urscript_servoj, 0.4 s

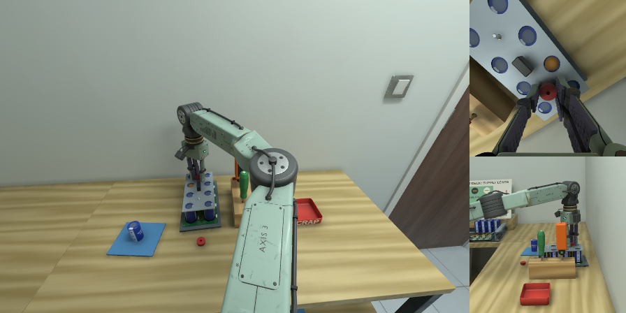R joints 37 105 -92 65 105 -95 76, 856 -49 102, 0 0 -100, 75 66 0, 26. Torso joints 600. Base. Camera 242 -24 552, 82 -23 -52, -27 -96 0
servoj([0.6531, 1.8336, -1.6097, 1.1268, 1.8280, -1.6530, 1.3342])
rq_move(200)
set_torso([0.600])
set_base([0.000, 0.000, 0.0000])

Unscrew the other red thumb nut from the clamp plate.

servoj([0.6495, 1.7995, -1.5586, 1.1191, 1.7717, -1.6851, 0.4420])
rq_move(219)
